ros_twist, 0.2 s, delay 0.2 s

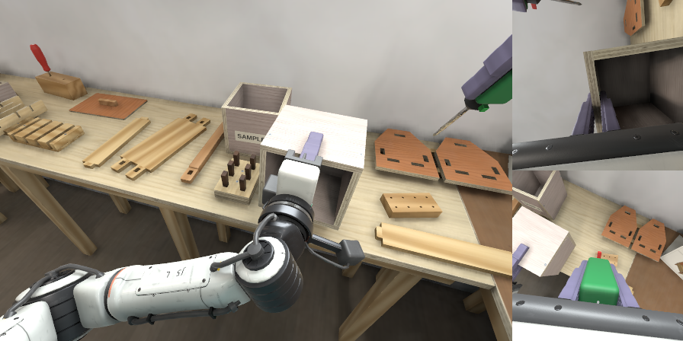R 483 -330 347, 39 1 -92, 0 -100 -1, 42. L 514 -106 227, 93 -36 -2, -2 1 -100, 12. Base. Head 0 43. Camera 154 0 496, 73 0 -68, 0 -100 0

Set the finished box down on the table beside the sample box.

right_twist: {linear: {x: 0.000, y: 0.000, z: 0.000}, angular: {x: 0.00, y: 0.00, z: 0.00}}
right_gripper: {position: 0.032}
left_twist: {linear: {x: 0.000, y: 0.000, z: 0.000}, angular: {x: 0.00, y: 0.00, z: 0.00}}
left_gripper: {position: 0.000}
cmd_vel: {linear: {x: 0.032, y: -0.003}, angular: {z: -0.06}}
head: {pan: 0.00, tilt: 0.00}
